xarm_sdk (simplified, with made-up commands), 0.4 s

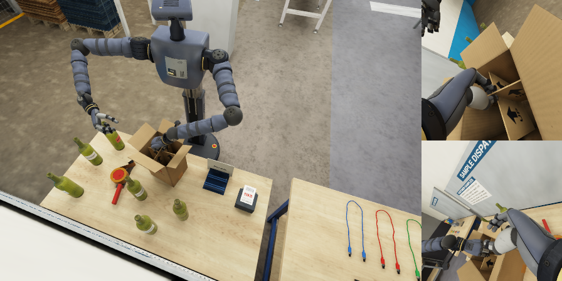R 504 -213 495, -11 97 -22, 98 8 -16, 26, tips 15 26 124, 23 67 125, 6 67 125, -10 40 66, -22 39 60. L 472 -8 296, 9 -1 -100, -1 100 -1, 0, tips 16 -38 124, 25 -49 125, 6 -52 124, -10 -43 56, -22 -42 51. Base. Camera 983 424 1320, -53 -13 -84, -26 96 1
right.set_servo_cartesian([503.8, -213.3, 494.9, -144.9, -74.2, 60.4])
right.set_gripper_position(230)
right.move_thumb(14.8, 26.3, 124.4)
right.move_index(23.3, 67.2, 125.1)
right.move_middle(6.2, 67.5, 125.1)
right.move_ring(-9.9, 40.3, 65.7)
right.move_little(-21.6, 39.2, 59.7)
left.set_servo_cartesian([472.2, -7.8, 296.3, -179.3, 5.4, -179.6])
left.set_gripper_position(0)
left.move_thumb(15.8, -37.7, 124.1)
left.move_index(24.8, -48.6, 125.1)
left.move_middle(5.8, -52.2, 123.8)
left.move_ring(-10.5, -42.8, 55.6)
left.move_little(-22.0, -41.9, 51.1)
base.move(0.0, 0.0, 0.0)

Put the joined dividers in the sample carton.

right.set_servo_cartesian([503.6, -213.1, 495.1, -145.0, -74.2, 60.5])
right.move_thumb(14.9, 26.4, 124.4)
right.move_index(23.4, 67.3, 125.1)
right.move_middle(5.7, 67.6, 125.2)
right.move_ring(-10.0, 40.5, 65.3)
right.move_little(-21.1, 39.2, 59.2)
left.set_servo_cartesian([472.2, -7.7, 255.3, -182.0, 2.3, -182.2])
left.move_thumb(21.7, -62.0, 113.3)
left.move_index(19.3, -35.1, 118.9)
left.move_middle(5.1, -43.7, 118.7)
left.move_ring(-10.7, -43.1, 55.2)
left.move_little(-21.5, -41.9, 51.1)
base.move(-0.1, 0.0, 0.0)
